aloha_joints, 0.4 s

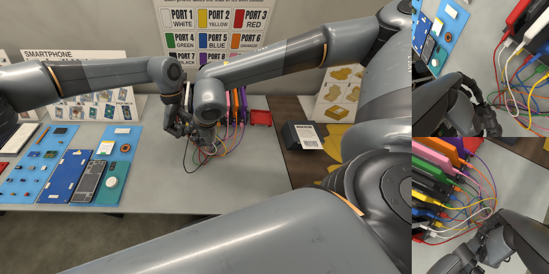R joints 90 70 -93 126 -96 62 17, 427 -64 134, 44 59 -67, -28 -62 -73, 16, tips 17 30 123, 25 63 125, 6 62 125, -13 40 66. L joints 92 34 -95 79 -61 84 -58, 433 -61 128, -54 -52 -66, -8 -75 66, 0, tips 17 -34 107, 25 -57 109, 6 -45 64, -14 -43 57. Torso joints 636. Base. Head -17 56. Camera 118 -21 578, 53 -17 -83, -30 -95 0
[1.602, 0.599, -1.665, 1.387, -1.060, 1.463, -1.018, 0.00, 0.017, -0.034, 0.107, 0.025, -0.057, 0.109, 0.006, -0.045, 0.064, -0.014, -0.043, 0.057, 1.571, 1.215, -1.630, 2.198, -1.680, 1.084, 0.296, 0.17, 0.017, 0.030, 0.123, 0.025, 0.063, 0.125, 0.006, 0.062, 0.125, -0.013, 0.040, 0.066, 0.636, 0.000, 0.000, 0.000, -0.304, 0.984]

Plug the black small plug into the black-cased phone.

[1.602, 0.600, -1.665, 1.388, -1.060, 1.463, -1.017, 0.00, 0.018, -0.040, 0.105, 0.025, -0.050, 0.105, 0.006, -0.045, 0.064, -0.013, -0.042, 0.057, 1.568, 1.211, -1.631, 2.192, -1.682, 1.082, 0.295, 0.12, 0.017, 0.032, 0.123, 0.025, 0.059, 0.125, 0.006, 0.059, 0.125, -0.013, 0.040, 0.066, 0.636, 0.000, 0.000, 0.000, -0.304, 0.984]
